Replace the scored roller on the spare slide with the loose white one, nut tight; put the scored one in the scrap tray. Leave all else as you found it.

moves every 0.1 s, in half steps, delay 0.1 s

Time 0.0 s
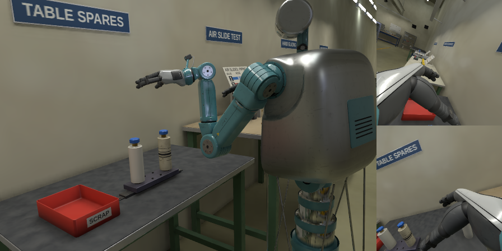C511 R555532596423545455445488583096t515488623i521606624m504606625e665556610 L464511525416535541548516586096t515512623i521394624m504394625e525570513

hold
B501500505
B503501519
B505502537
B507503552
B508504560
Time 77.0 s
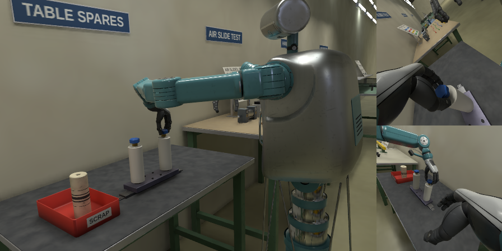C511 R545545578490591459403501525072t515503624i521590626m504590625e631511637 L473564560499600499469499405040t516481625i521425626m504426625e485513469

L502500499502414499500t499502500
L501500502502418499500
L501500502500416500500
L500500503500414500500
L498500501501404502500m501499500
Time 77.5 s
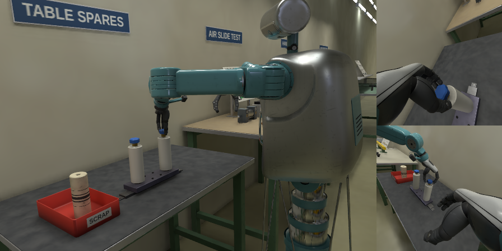C511 R545545578490591459403501525072t515503624i521590626m504590625e631511637 L473564560500600499545499411046t515484625i521423626m504423625e485507467

L498500501501394502500
L497498502500386500500
L497498502500384500500
L498500501500384500500e524504604
L500502500498384501500t500498500i500502500m500501500
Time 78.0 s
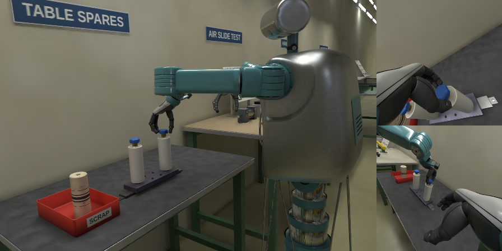C511 R545545578490591459403501525072t515503624i521590626m504590625e631511637 L472563560500600501599500488046t515484625i521423626m505422625e487508487

L502502499497384500500t500494500i500505500m500505500e541490603
L503502498498386497500i500505500e550468601
L500498500498422501500t500495500i500506500m500505500
L501496502498466501500t500495500i500505500m500505500e521488532
L502500499t500498499i500502499m499500500
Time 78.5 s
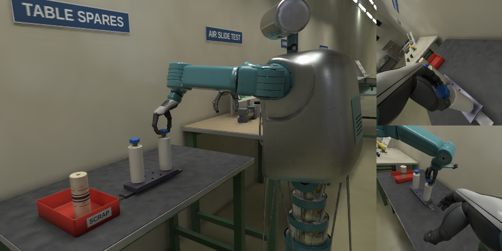C511 R545545578490591459403501525072t515503624i521590626m504590625e631511637 L472564560500600500574500568035t516478625i521428626m505428625e496504506

Lt501486497i500509498m500503499
Lt502474492i499517495m500507497
Lt502470490i499520494m500509497
L500500500500504500500i499521494m500510497
L500500500500538500500t502474491i499520494
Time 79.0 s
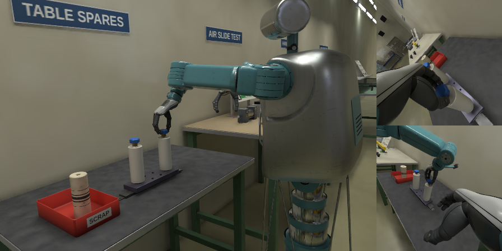C511 R545545578490591459403501525072t515503624i521590626m504590625e631511637 L472564560500600500573500568030t516475624i521430625m504430625e496504506

L500500500500582500500t502476492i499519495m501508498
L500500500500608500500t502479494i499516496m501507498e460476411
L500500500502614499500t501481495i499514497m501506499
L500500500502614499500t501483496i499512497m500505499e469486400
L500500500500614500500t501485496i499511497m500504499
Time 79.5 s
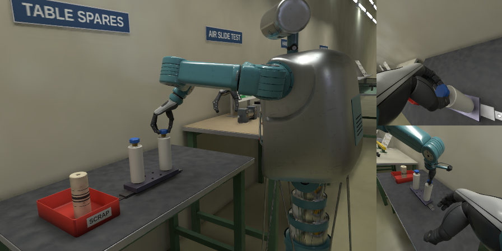C511 R545545578490591459403501525072t515503624i521590626m504590625e631511637 L472564560500600500600500495031t515476624i521430625m504430625e488500485

L502500499500616500500t501487497i500509498m500503499
L502500499502614499500t501488497e488506415
L502500499502602499500t501487497e496498440
L500500500502588499500t501486497i499511498
L500500500502580499500t501485496i499512497m500505498
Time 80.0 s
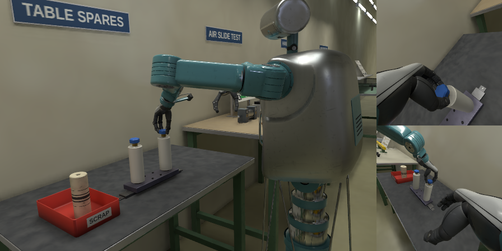C511 R545545578490591459403501525072t515503624i521590626m504590625e631511637 L473564560500600500551500414031t516476624i522430626m504430625e485500467

L500500500500576500500t501484496
L498500501500576500500
L498500501500578500500m501504499e496554521
L500498500500588500500t501483496e500572538
L500500500500598500500t501482496e507568563
